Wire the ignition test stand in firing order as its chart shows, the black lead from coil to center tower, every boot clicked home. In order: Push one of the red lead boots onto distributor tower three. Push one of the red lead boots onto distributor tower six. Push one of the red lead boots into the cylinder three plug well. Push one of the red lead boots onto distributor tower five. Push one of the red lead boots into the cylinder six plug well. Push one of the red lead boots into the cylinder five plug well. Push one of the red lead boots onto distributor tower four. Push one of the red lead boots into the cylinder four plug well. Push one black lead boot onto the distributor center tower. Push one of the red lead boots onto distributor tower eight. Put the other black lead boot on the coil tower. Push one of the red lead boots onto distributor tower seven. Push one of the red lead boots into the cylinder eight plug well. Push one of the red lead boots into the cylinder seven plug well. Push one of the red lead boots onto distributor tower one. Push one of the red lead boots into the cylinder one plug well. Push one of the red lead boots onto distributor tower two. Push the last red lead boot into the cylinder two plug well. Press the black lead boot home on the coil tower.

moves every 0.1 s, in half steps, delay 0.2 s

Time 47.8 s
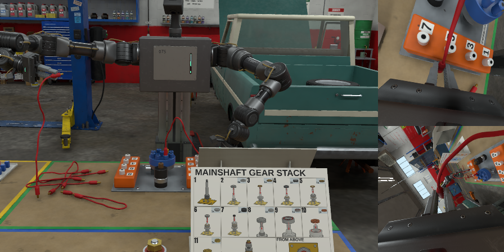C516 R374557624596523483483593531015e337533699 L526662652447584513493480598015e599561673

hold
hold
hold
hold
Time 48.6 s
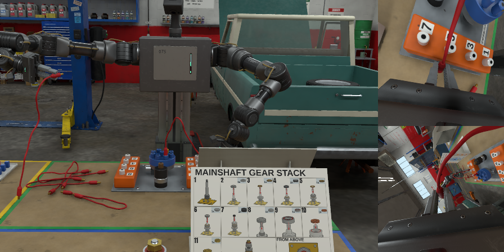C516 R374557624596523483483593531015e337533699 L526662652447584513493480598015e599561673

hold
hold
hold
hold
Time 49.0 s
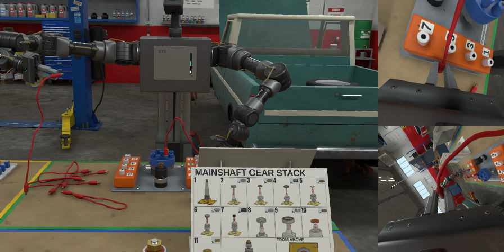C516 R374557624596523483483593531015e337533699 L526662652447584513493480598015e599561673

hold
hold
hold
hold
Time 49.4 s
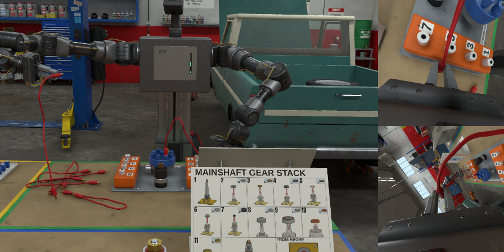C516 R374557624596523483483593531015e337533699 L526662652447584513493480598015e599561673

hold
hold
hold
hold
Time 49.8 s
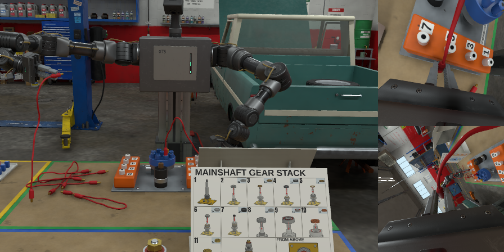C516 R374557624596523483483593531015e337533699 L526662652447584513493480598015e599561673

hold
hold
hold
hold
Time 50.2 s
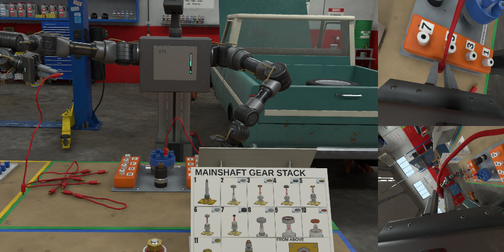C516 R374557624596523483483593531015e337533699 L526662652447584513493480598015e599561673

hold
hold
hold
hold
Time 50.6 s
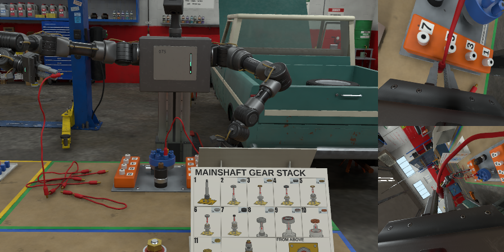C516 R374557624596523483483593531015e337533699 L526662652447584513493480598015e599561673

hold
hold
hold
hold
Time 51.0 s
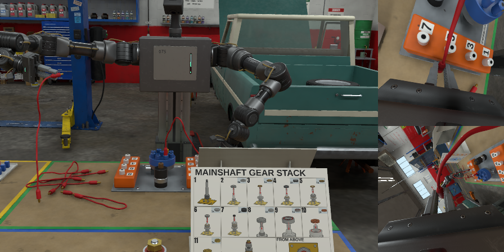C516 R374557624596523483483593531015e337533699 L526662652447584513493480598015e599561673

hold
hold
hold
hold
